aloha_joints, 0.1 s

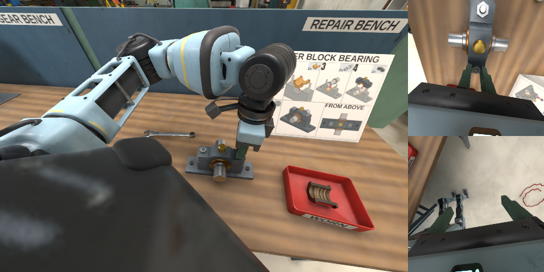R joints 45 115 18 124 129 -101 39, 309 -381 255, 0 0 -100, 0 -100 0, 110. L joints 129 41 -85 122 102 -96 -156, 413 151 107, 0 0 -100, 85 53 0, 20. Torso joints 363. Base. Head 46 47. Camera 184 58 404, 47 50 -73, 72 -69 0
[2.252, 0.715, -1.479, 2.123, 1.772, -1.675, -2.726, 0.19, 0.777, 2.011, 0.315, 2.163, 2.260, -1.762, 0.675, 1.00, 0.363, 0.000, 0.000, 0.000, 0.808, 0.815]

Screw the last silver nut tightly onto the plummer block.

[2.241, 0.712, -1.471, 2.126, 1.763, -1.680, -2.816, 0.28, 0.777, 2.011, 0.316, 2.163, 2.260, -1.762, 0.676, 1.00, 0.363, 0.000, 0.000, 0.000, 0.808, 0.815]
